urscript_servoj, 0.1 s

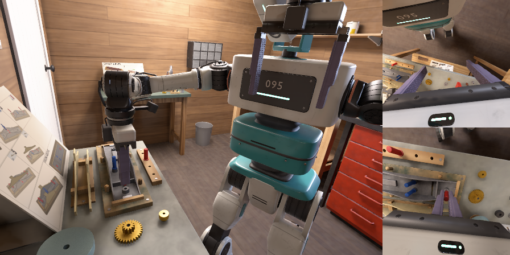R joints 75 44 -68 95 81 -103 72, 489 -240 68, 0 0 -100, 41 91 0, 13. L joints 142 27 -94 104 140 -98 79, 295 75 336, 0 0 -100, 0 100 0, 128. Torso joints 332. Base. Camera 762 204 422, -73 -58 -36, -64 76 6
servoj([1.3176, 0.7749, -1.1881, 1.6657, 1.4078, -1.7907, 1.2624]) # right
rq_move(228) # right
servoj([2.4720, 0.4660, -1.6320, 1.8179, 2.4377, -1.7040, 1.3872]) # left
rq_move(0) # left
set_torso([0.332])
set_base([0.000, 0.000, 0.0000])

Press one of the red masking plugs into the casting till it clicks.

servoj([1.3158, 0.7785, -1.1875, 1.6718, 1.4066, -1.7880, 1.2640]) # right
rq_move(255) # right
